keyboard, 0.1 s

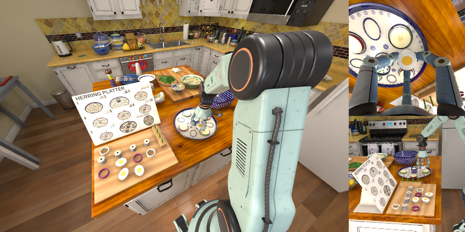R 157 537 474, -1 100 -1, -77 -1 -63, 41, tips 0 -29 147, 26 15 147, -24 14 146. Base. Camera 616, 0 70 72, 100 0 0

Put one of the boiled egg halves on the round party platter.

> d17 f3 w14 q1 x15
